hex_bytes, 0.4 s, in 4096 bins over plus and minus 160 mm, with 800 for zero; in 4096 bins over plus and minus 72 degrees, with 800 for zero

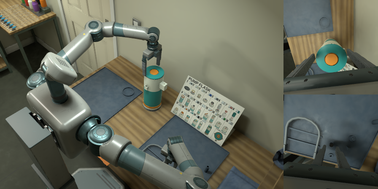R 184 1324 652, 0 100 0, 81 0 -59, 38. L 77 1052 1204, 0 100 1, 66 0 75, 128. Base. Camera 1393, 1 73 68, 100 -1 0

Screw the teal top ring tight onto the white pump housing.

800800800800800800B3670C8047ED800800800000800800800
